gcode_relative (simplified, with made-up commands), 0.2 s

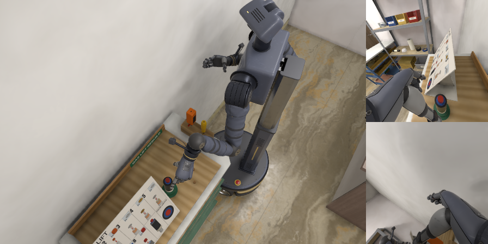R 265 -58 306, -5 96 28, 99 1 15, 96, tips 15 -12 123, 21 106 124, 4 106 125, -13 107 122, -28 104 102. L 224 596 257, 40 12 -91, 30 -95 0, 70, tips 16 12 123, 16 -102 125, 6 -43 74, -10 -40 66, -21 -39 59. Camera -21 972 1500, 22 -46 -86, -92 -40 -2

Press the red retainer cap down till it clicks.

M2
